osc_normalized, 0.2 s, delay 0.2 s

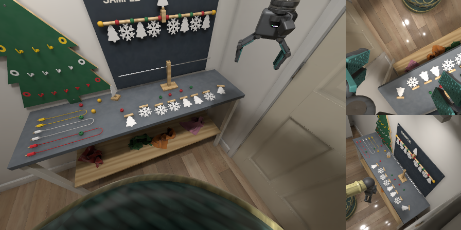R 651 -46 397, 0 0 -100, 0 100 0, 112. Base. Head 24 48. Camera 121 32 626, 61 27 -75, 41 -91 0

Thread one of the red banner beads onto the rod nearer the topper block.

[0.000, 0.000, 0.000, 0.000, 0.000, 0.000, -1.00, 0.001, 0.000, 0.197, 0.000, 0.000]
